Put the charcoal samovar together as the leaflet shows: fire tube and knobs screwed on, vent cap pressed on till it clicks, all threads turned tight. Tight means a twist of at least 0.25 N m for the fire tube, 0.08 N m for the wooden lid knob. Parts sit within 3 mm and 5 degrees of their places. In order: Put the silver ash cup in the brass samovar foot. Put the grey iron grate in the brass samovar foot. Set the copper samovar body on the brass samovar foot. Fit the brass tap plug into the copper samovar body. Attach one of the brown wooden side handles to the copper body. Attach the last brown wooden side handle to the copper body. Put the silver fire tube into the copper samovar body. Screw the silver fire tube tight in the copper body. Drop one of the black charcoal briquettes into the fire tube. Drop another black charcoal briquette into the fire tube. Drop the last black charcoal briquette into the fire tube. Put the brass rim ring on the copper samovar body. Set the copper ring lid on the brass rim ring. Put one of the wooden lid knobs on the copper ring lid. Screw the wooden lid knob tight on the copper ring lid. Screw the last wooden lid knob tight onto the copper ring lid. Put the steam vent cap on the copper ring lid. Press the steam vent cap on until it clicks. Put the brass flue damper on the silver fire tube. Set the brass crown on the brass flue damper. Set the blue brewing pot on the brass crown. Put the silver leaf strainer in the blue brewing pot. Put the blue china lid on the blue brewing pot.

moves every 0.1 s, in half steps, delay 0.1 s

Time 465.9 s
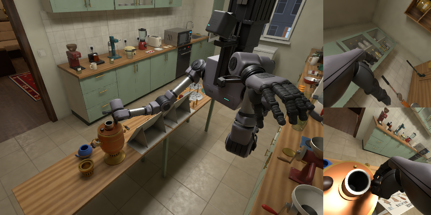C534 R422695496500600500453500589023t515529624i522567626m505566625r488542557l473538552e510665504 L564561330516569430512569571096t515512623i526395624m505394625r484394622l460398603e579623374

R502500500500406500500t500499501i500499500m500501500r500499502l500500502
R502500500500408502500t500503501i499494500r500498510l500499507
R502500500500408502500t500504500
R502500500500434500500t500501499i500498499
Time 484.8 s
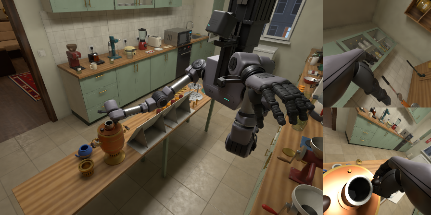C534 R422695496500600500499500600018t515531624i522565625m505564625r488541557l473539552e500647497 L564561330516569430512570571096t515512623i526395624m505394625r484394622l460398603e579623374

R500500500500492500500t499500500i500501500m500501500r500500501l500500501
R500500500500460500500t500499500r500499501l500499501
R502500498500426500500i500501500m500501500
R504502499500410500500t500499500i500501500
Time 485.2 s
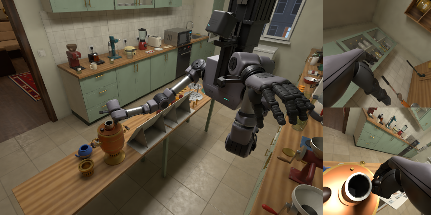C534 R422695496500600500471500596022t515530624i522567625m505566625r488541558l473539553e505658500 L564561330516569430512569571096t515512623i526395624m505394625r484394622l460398603e579623374

R502502500500406500500t500499500i500501500m500501500
R500500500500408502500t500497500i500503500m500503500
R502500500498410502500t501501500i500498500m500501500r500499508l500499507
R502500500498406500500t501504500i500495500
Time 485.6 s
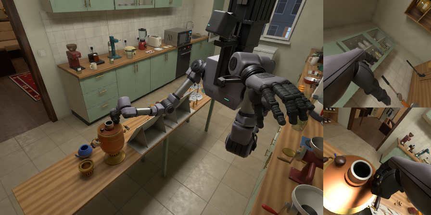C534 R423695495500600500416500554026t515528624i522569625m505568625r489540559l473538554e515672512 L564561330516569430512569571096t515512623i526395624m505394625r484394622l460398603e579623374

R502500502500414500500
R500500500500450500500t500501500i500499500m500499500
R500500500498490500500t500505498i500497499m500497499r500501499l500500499
R500502498498538500500t501511497i500494498m500494498r500500497l500500497
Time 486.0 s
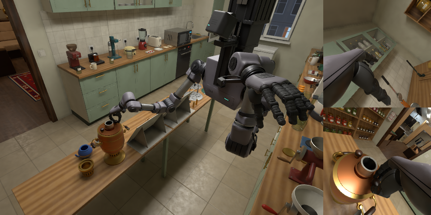C534 R423695496500600500402500519021t515531624i522567626m505567625r489540565l473538559e517676521 L564561330516569430512569571096t515512623i526395624m505394625r484394622l460398603e579623374

R500502498498574500500t501513496i499493498m500494498
R498500498500590500500t501510497r500500497l500500497
R498500498502592500500t502511497r500500497l500500498
R498500500502592500500l500500498
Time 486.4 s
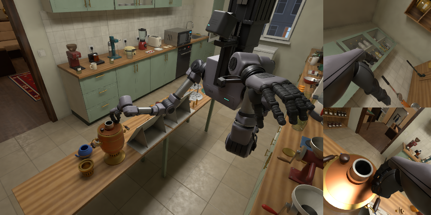C534 R423695496500600500430500571019t515532624i522566625m505565625r489540562l473538556e513669508 L564561330516569430512570571096t515512623i526395624m505394625r484394622l460398603e579623374

R498500500500594500500r500500497l500500498
R498500500500594498500l500501498
R498500502500588498500t501508498i500495499m500497499
R500500502502552500500t500503499i500498499m500499499r500500501l500500501
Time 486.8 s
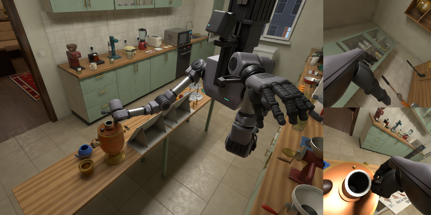C534 R422695495500600499484501599019t515532624i522566625m505565625r489540559l473538553e505656500 L564561330516569430512570571096t515512623i526395624m505394625r484394622l460398603e579623374

R502500500502510500500t500499500i500501500m500501500
R502500500500462498500
R502500500500426500500t500499500i500501500m500501500
R504502501500412500500t500499500i500501500m500501500
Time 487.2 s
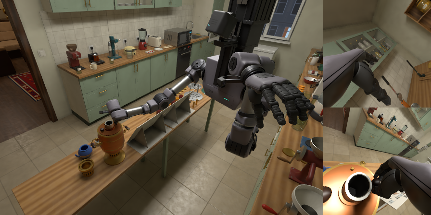C534 R422695496500600500471500596022t515530624i522567625m505567625r489540560l473538555e505658500 L564561330516569430512570571096t515512623i526395624m505394625r484394622l460398603e579623374

R502502500500408500500t500498500i500503500m500503500
R500500500500406500500m500502500
R502500500500406500500t500501501i500498500m500499501r500500506l500500505
R502500500500406502500t500504501i500495500m500496501
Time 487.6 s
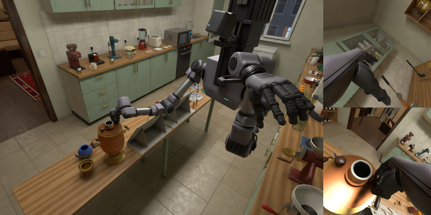C534 R423695496501600501416500554026t514528624i522569625m505569625r489540561l473538556e515672512 L564561330516569430512569571096t515512623i526395624m505394625r484394622l460398603e579623374

R502500502498414502500m500496500l500500504
R502500500498448500500m500494500
R500500498498488500500t501506498i500497499m500498499
R498500498498538500500t501511496i500494498m500496498r500500497l500500498
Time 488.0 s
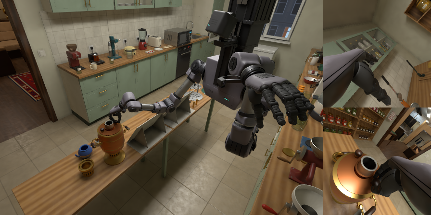C534 R423695496500600500402500518020t515530625i522566626m505565626r489540566l473538560e517676521 L564561331516569430512569571096t515512623i526395624m505394625r484394622l460398603e579623374

R498500498498574500500t502514495i500494498m500496497
R498500498500590500500t502512496m500496498r500500497l500500497
R498498500502594500500t502512496r500500497
R496498499502594500500t502513496i499493498m500495498l500500498
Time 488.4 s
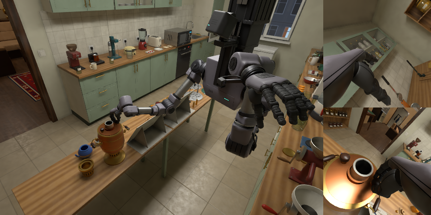C534 R423696496500600499430501572019t514532624i522566625m505565625r489540562l473538557e513669508 L564561330516569430512570571096t515512623i526395624m505394625r484394622l460398603e579623374

R496498499502592500500t502514496r500500497l500500498
R498498500500594500500r500501497l500500498
R498498502500588500500t502511497i500495499m500496499r500500498
R500498502502554498500t501503499i500498500m500499500r500500501l500500501
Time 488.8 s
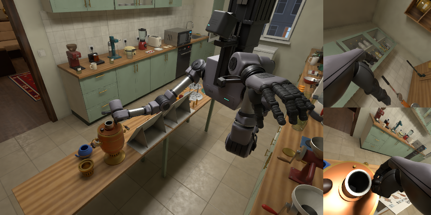C534 R422696496500600499491501600019t514532624i522566625m505565625r488541559l473538554e502651498 L564561330516569430512570571096t515512623i526395624m505394625r484394622l460398603e579623374

R500498502502512498500t500499500i500501500m500501500
R502498500500464500500r500500502
R502500500498426500500t500499500i500501500m500501500
R504502501500410500500i500501500m500501500
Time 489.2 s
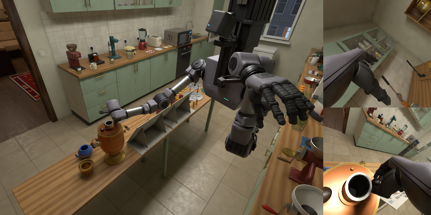C534 R422695496500600500478500598022t514530624i522567625m505566625r489540560l473538556e502653498 L564561330516569430512570571096t515512623i526395624m505394625r484394622l460398603e579623374

R502500500500408500500t500497500i500503500m500503500
R502500500500408500500
R502500500500408502500t501501500i500498500m500498500r500500505l500500504
R502500500500408502500t501505500i500495500m500496500
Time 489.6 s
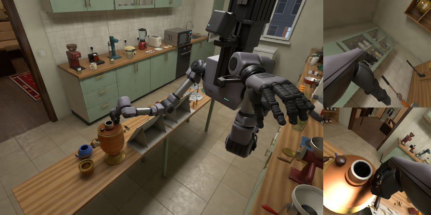C534 R423695496500600500416500554026t514528624i523570625m505569625r489540562l473538557e515672512 L564561330516569430512569571096t515512623i526395624m505394625r484394622l460398603e579623374

R502500502500416500500m500496500
R500500500498448500500i500495500m500501500
R500500498498492500500t501503499i500498499m500499499
R500502498498538500500t501509497i500495498m500496498r500500498l500500498
